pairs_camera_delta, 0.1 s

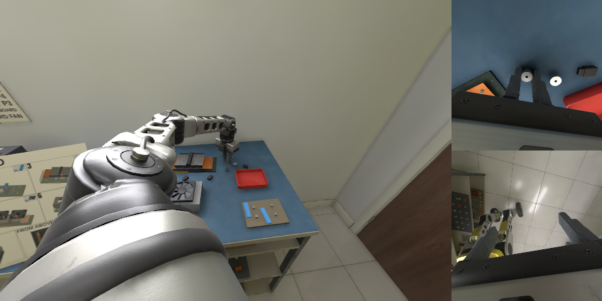R 394 326 -84, 0 81 58, 54 49 -68, 110. L 6 48 782, 0 81 58, 77 37 -52, 20. Base. Head 57 36. Camera 1360, 0 -81 -58

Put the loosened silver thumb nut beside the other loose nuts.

L: rotation rx=-0.1 ry=+0.0 rz=+0.0 grip=+17 | base forward=+0 left=+0 turn_left=+0.0 | head pan=-0.2 tilt=+0.0
